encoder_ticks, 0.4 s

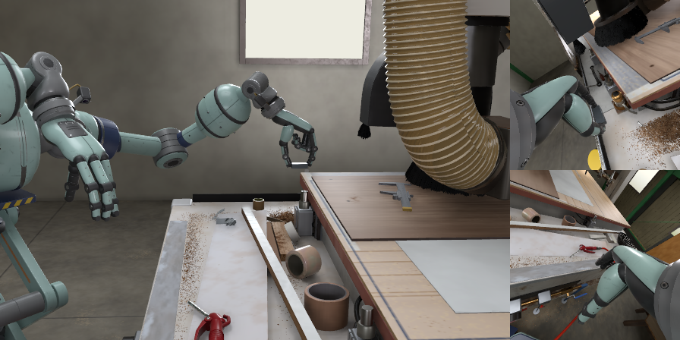R joints 108 13 -80 112 -106 101 -85, 450 51 167, 0 0 -100, 100 0 0, 96, tips 15 -12 123, 21 106 124, 4 106 125, -13 107 122. L joints -19 70 57 98 55 -91 31, 386 699 116, 11 -4 -99, -68 -73 -4, 23, tips 15 -19 124, 15 -70 126, 6 -45 63, -10 -42 56. Torso joints 169. Camera 1225 -433 439, -64 73 -24, 75 66 1
3278,2195,1132,3317,838,3202,1085,96,15,-12,123,21,106,124,4,106,125,-13,107,122,1837,2848,2701,3158,2674,1013,2404,23,15,-19,124,15,-70,126,6,-45,63,-10,-42,56,169

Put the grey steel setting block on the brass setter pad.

3278,2195,1133,3318,839,3202,1085,96,15,-12,123,21,106,124,4,106,125,-13,107,122,1857,2969,2584,3091,2725,1076,2498,8,16,-31,122,16,-59,123,6,-45,63,-10,-42,56,169
